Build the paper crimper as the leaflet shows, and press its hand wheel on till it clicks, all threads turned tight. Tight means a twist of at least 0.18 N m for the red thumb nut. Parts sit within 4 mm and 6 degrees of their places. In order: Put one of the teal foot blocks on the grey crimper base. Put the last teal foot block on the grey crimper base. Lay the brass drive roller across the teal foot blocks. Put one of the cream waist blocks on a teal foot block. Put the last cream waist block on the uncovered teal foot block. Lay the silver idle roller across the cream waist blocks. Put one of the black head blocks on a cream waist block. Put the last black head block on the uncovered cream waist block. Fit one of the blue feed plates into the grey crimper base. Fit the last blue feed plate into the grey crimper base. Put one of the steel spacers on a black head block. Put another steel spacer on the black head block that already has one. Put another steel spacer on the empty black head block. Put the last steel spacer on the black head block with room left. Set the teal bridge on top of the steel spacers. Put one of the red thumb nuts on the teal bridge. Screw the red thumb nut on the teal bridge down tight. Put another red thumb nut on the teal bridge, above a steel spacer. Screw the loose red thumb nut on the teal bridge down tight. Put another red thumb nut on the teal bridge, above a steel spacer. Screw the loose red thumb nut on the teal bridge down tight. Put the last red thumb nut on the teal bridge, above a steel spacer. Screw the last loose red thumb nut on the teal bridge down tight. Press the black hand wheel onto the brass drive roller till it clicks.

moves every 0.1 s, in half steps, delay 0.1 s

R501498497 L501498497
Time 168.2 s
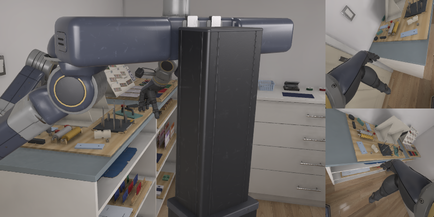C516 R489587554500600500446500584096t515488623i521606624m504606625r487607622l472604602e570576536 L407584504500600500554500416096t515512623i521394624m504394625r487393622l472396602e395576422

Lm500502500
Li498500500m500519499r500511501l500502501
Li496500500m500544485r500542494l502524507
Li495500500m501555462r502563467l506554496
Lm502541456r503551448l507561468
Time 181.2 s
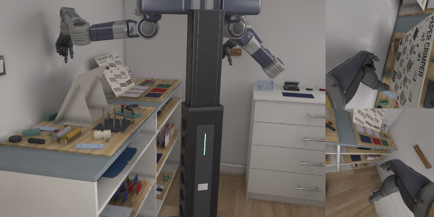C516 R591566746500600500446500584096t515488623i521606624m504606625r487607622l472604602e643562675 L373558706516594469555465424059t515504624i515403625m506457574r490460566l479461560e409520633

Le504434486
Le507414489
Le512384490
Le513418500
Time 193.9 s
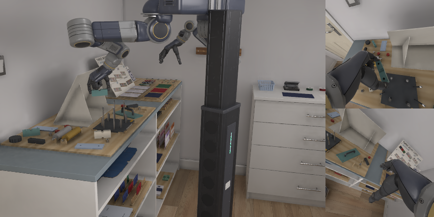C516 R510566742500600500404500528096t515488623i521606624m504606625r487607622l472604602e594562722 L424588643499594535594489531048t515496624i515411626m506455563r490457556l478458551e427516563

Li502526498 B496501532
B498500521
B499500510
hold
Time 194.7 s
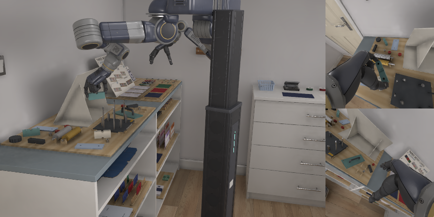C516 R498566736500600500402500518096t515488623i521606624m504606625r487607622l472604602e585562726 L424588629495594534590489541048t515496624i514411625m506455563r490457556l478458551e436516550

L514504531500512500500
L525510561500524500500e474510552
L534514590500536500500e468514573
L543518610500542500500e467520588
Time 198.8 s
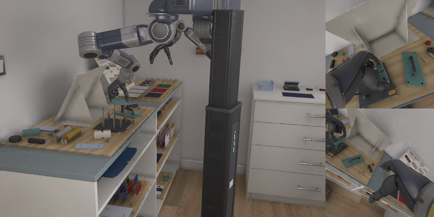C516 R499566737500600500402500518096t515488623i521606624m504606625r487607622l472604602e585562726 L444607677514595528598492479048t515496624i515411626m506455563r490457556l478458551e427530593

L501568497
L501566497
L501554496
L501540496t501480499i501520499e508520506
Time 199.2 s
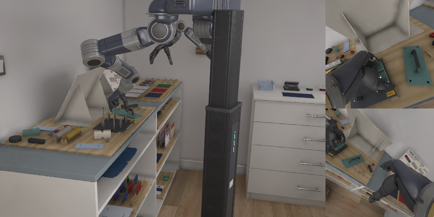C516 R499566737500600500402500518096t515488623i521606624m504606625r487607622l472604602e585562726 L443621677514595528598492479048t515496624i515411625m506455563r490457556l478458551e430539595

L501526497t500493500i500507500
L499514498t500501500i500499500
Lt500502500i500498500
Lt500503500i500497500
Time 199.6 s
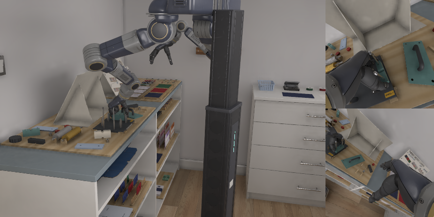C516 R499566737500600500402500518096t515488623i521606624m504606625r487607622l472604602e585562726 L444629677514595528598492479049t515497624i515410625m506455563r490457556l478458551e431542596

Lt500503500i500496500
Lt500505500i500496500m500501505r500502504l500502504
Lm500502507r500501503l500501503
Lt499503500m500501509r500502507l501502506
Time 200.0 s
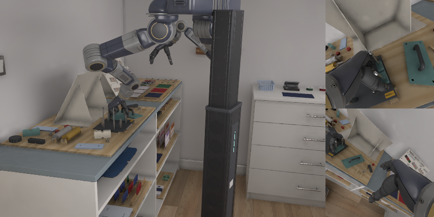C516 R499566736500600500402500518096t515488623i521606624m504606625r487607622l472604602e585562726 L443629677514595528598492480056t515502624i515405625m506456564r490457557l478459552e431542596

L501494497m500500506r500500504l501500503
L501488497m500499504r500500504l500500503
L501470497r500500502l500500502
L499446496t500499500r500500502e487468493
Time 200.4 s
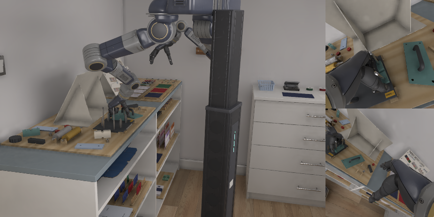C516 R499566736500600500402500518096t515488623i521606624m504606625r487607622l472604602e585562726 L443628677514595528598492480060t514505624i515404625m506457573r490459563l478460557e431542595

L491434484500498500500t501499500m500500501e483458480
L481432464500494500500t501498500r500501501l501500501e481452460
L465440440503492501500t501500500i500499500r500501501e486454435
L449456415503488501500e493456410
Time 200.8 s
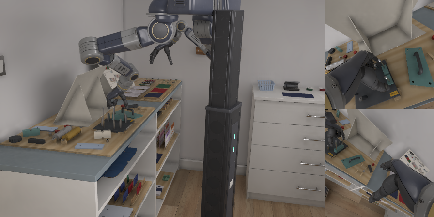C516 R499566737500600500402500518096t515488623i521606624m504606625r487607622l472604602e585562726 L441615674513595528598492482058t515503624i515404625m506456574r490459565l478460558e428534590

L437470404503484501500t500501500r500500501e502458399
L425476408503482501500l500501501e511460407
L412478425503482501500e514460422
L398482442503484503500e513462441
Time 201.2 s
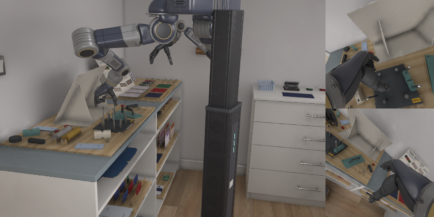C516 R499566736500600500402500518096t515488623i521606624m504606625r487607622l472604602e585562726 L429608657509595531599494491059t515504624i515403625m506456574r490460566l479460559e428524570

L390484455503484503500e511468461
L385486460503482503500e507470475
L381486461503482503500e504476486
L382486463503482503500e501480496
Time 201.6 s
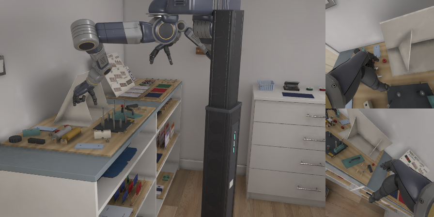C516 R499566736500600500402500518096t515488623i521606624m504606625r487607622l472604602e585562726 L403604644502594534600496506060t515504624i515403625m506456574r490460566l479461560e431517560

L382486463503482503500e496484508
L386490462501482504500
L392504462501484504500
L405524463503484503500e492528521
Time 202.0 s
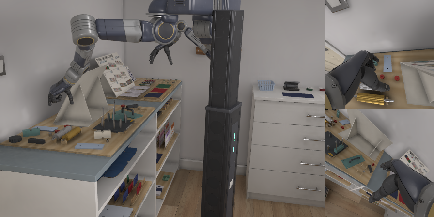C516 R499566736500600500402500518096t515488623i521606624m504606625r487607622l472604602e585562726 L376601636496593536598497519060t515504624i515403625m506456574r490460566l479461560e430513560

Re499500503 L417546461503484503500e492540528
L429564461501484504500e494556533
L438570463501484504500e497562537
L450566467501486504500
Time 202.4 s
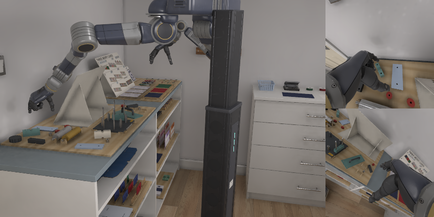C516 R498566736500600500402500518096t515488623i521606624m504606625r487607622l472604602e585562726 L356610628490592537595499530060t515504624i515403625m506456574r490460566l479461560e429521565

L465548475499490503500
L481530485499494503500
L491516492
hold
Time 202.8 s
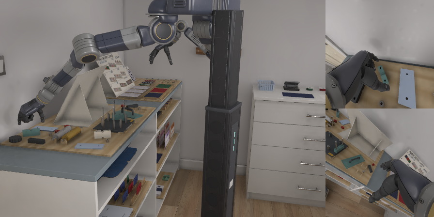C516 R498566736500600500402500518096t515488623i521606624m504606625r487607622l472604602e585562726 L347622623486592536593500537060t515504624i515403625m506456574r490460566l479461560e429531571

hold
hold
hold
hold
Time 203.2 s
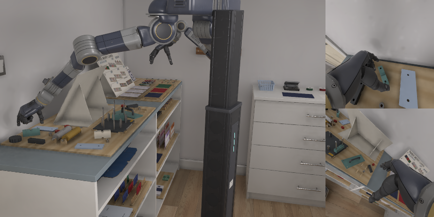C516 R499566736500600500402500518096t515488623i521606624m504606625r487607622l472604602e585562726 L346622622485592536593500538060t515504624i515403625m506456574r490460566l479461560e429532572

hold
L504498501
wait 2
L502498499
hold
L502502499
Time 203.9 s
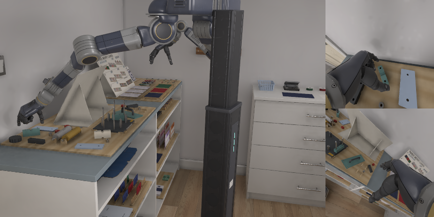C516 R499566736500600500402500518096t515488623i521606624m504606625r487607622l472604602e585562726 L347622623485592536593500538060t515504624i515403625m506456574r490460566l479461560e429532572

L502510499502498499500
L502520499
L502532499
L502538499t500495500i501504500
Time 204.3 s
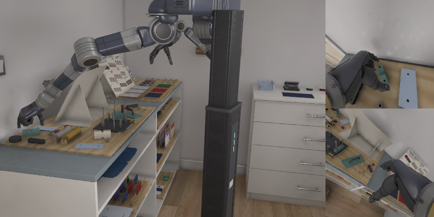C516 R499566736500600500402500518096t515488623i521606624m504606625r487607622l472604602e585562726 L346625623485592536592500539060t515504624i515403625m506456574r490460566l479461560e430534573

L502528499t500494500i501505500
L502514499500498500500t500494500i500505500
L502506499t500494500i500505500
hold
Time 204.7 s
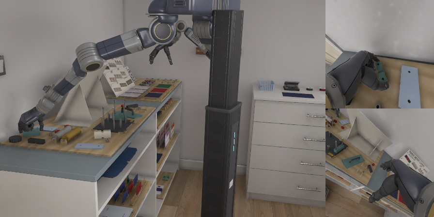C516 R498566736500600500402500518096t515488623i521606624m504606625r487607622l472604602e585562726 L346631623485592536592499539051t515498624i515408625m506456574r490460566l479461560e431539576

Lt500482500i501518500m500500498r500500498l500499498
Lt501468497i502531497m500500497r500500497l501500497
Lt502464496i503536496m500500497l501500497
Li503534495m500500497r500500497l501500497
L503498497t502469496i502530496m500500497r500500497
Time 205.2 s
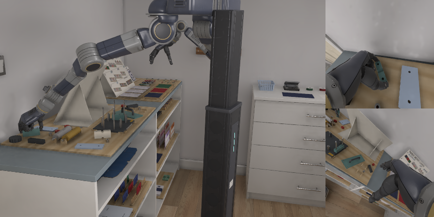C516 R499566736500600500402500518096t515488623i521606624m504606625r487607622l472604602e585562726 L346632623485592536592499539047t515496624i515411625m506456572r490460564l479461557e431540577

Lt501470497i501528497m500500497l500500498
Lt501472497i501527497m500500497r500500497l500500498
Lt501474498i501525498m500500497l500499498
Lt501476498i502523498m500500497r500499497l500499498
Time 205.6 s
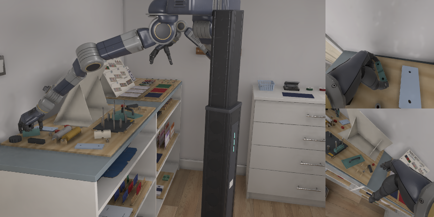C516 R499566736500600500402500518096t515488623i521606624m504606625r487607622l472604602e585562726 L346632623485592536592499539047t516496625i515411625m506456568r490460561l479461555e431540576

Lt501477499i502522499m500500497l500499498
L504494499t500478499i501521499m500500497r500499498l500499498
L508488500500502500500t501479499i501520499m500499498
L522478504500504500500t501478499i501521499r499499499l500499499
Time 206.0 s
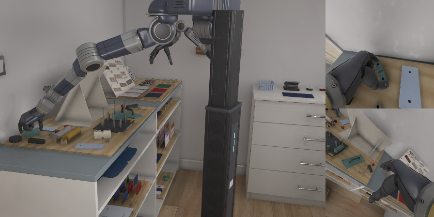C516 R499566736500600500402500518096t515488623i521606624m504606625r487607622l472604602e585562726 L346631623485592536592499539048t515496625i515411625m506456564r490459558l479459552e431539576

L547470509500508500500t501477498i501522499m500499499
L573460513500514500500
L598454518500520500500r500499499e512462429
L611448520500522500500e518466430
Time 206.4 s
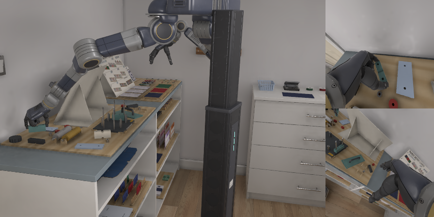C516 R498566736500600500402500518096t515488623i521606624m504606625r487607622l472604602e585562726 L356625625487592537594500533048t515496624i515411625m506455563r490458557l478458551e431534566

L616446523500524500500t501479499i502521499r500499499e520468437
L614444523502524499500t501480499i502520499e518462448
L612444524501524497500t501481500i502519500e516462457
L612444522499524498500i501518500e515460462
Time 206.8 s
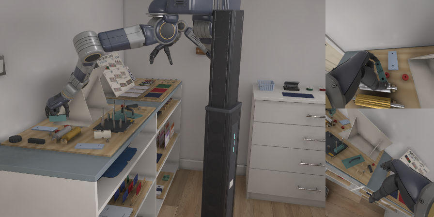C516 R499566736500600500402500518096t515488623i521606624m504606625r487607622l472604602e585562726 L380613630493592539599501517048t515496624i515411625m506455562r490457556l478458551e435526552

L612442522500524500500t501482500e513462473
L612444522500524500500t501477499i501523499e512466477
L612450524499524498500t501470497i502531497e509474482
L612466522499524498500t502467496i503533496e506488492
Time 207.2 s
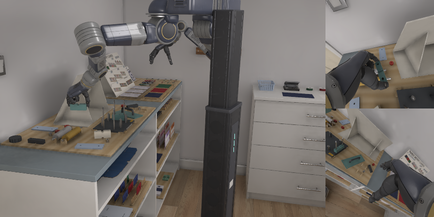C516 R499566736500600500402500518096t515488623i521606624m504606625r487607622l472604602e585562726 L404601634499592539600501499048t515496625i515410625m506455562r490457556l478458551e439519544

L607486521499522498500e502508499
L594502519502520499500t502468496i503532496e501522504
L576512516502516499500e500532508
L554514511499510498500t501470497i502530497
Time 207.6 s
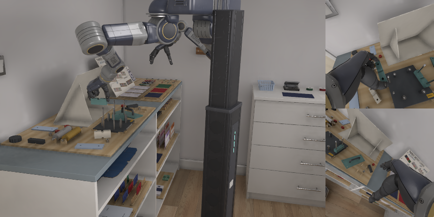C516 R499566736500600500402500518096t515488623i521606624m504606625r487607622l472604602e585562726 L427597639506592539599501483048t515495625i515411625m506455562r490457556l478458551e440520543

L533508506499506498500
L517502501500504500500t501472497i502528497
hold
L502500499
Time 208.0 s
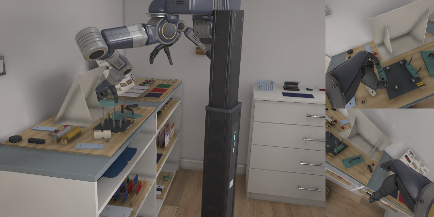C516 R499566736500600500402500518096t515488623i521606624m504606625r487607622l472604602e585562726 L435599641509592538597500478048t515495625i515411625m506455562r490457556l478458551e440524544

hold
Lt502473498i502527498
Lt502474498i502526498
Li502525498
L502500499i501526498
L501502502
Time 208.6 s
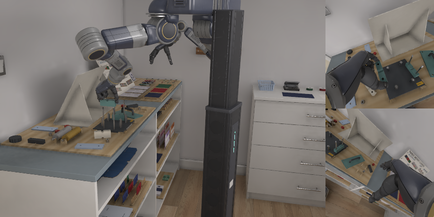C516 R499566736500600500402500518096t515488623i521606624m504606625r487607622l472604602e585562726 L435599641509592538597500478048t515496625i516411625m506455562r490457556l478458551e440524544

L501504502
L502504499
L501506497
L501508497
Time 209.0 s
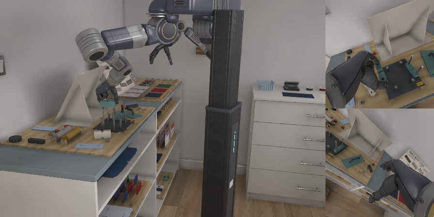C516 R499566736500600500402500518096t515488623i521606624m504606625r487607622l472604602e585562726 L435600642509592538597500478048t515496625i514411625m506455562r490457556l478458551e440525545

L501510497
L502510499
L502510499
L502510499
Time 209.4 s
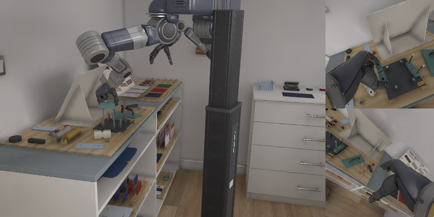C516 R499566736500600500402500518096t515488623i521606624m504606625r487607622l472604602e585562726 L435602642509592538597500478048t515496625i514411625m506455562r490457556l478458551e440527545

L501510497
L501508497
L502504499
L502502499
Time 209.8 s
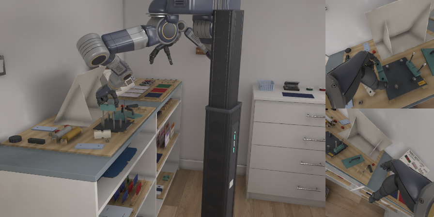C516 R499566736500600500402500518096t515488623i521606624m504606625r487607622l472604602e585562726 L435605641509592538597500478048t515496625i514411625m506455562r490457556l478458551e441529545

hold
hold
L501510497e497502505
L501526497t501473497
